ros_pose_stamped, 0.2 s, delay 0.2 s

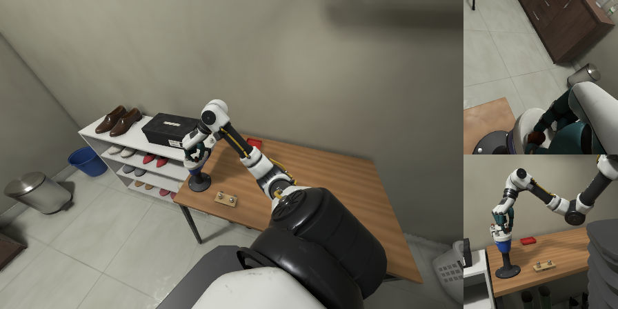R 459 -286 209, 0 -1 -100, 49 87 -1, 5, tips 16 32 124, 15 60 126, 7 45 63, -10 41 57, -21 41 52. Base. Head -47 45. Camera 55 -65 687, 47 -51 -72, -73 -68 1
pose: {position: {x: 0.4587, y: -0.2859, z: 0.2094}, orientation: {x: 0.252, y: 0.968, z: -0.005, w: 0.001}}
gripper: {position: 0.0053}
thumb: {thumb_x: 0.0157, thumb_y: 0.0322, thumb_z: 0.1242}
index: {index_x: 0.0155, index_y: 0.0604, index_z: 0.1257}
middle: {middle_x: 0.0068, middle_y: 0.0447, middle_z: 0.0635}
ring: {ring_x: -0.0101, ring_y: 0.0415, ring_z: 0.0566}
little: {little_x: -0.0214, little_y: 0.0409, little_z: 0.0516}
base: {forward: 0.0000, left: 0.0000, turn_left: 0.000}
head: {pan: -0.819, tilt: 0.787}

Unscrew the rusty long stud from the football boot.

pose: {position: {x: 0.4603, y: -0.2854, z: 0.2090}, orientation: {x: 0.277, y: 0.961, z: 0.001, w: 0.000}}
gripper: {position: 0.0112}
thumb: {thumb_x: 0.0156, thumb_y: 0.0269, thumb_z: 0.1247}
index: {index_x: 0.0143, index_y: 0.0658, index_z: 0.1261}
middle: {middle_x: 0.0068, middle_y: 0.0437, middle_z: 0.0635}
ring: {ring_x: -0.0091, ring_y: 0.0404, ring_z: 0.0567}
little: {little_x: -0.0210, little_y: 0.0408, little_z: 0.0520}
base: {forward: -0.0001, left: 0.0000, turn_left: 0.000}
head: {pan: -0.817, tilt: 0.787}
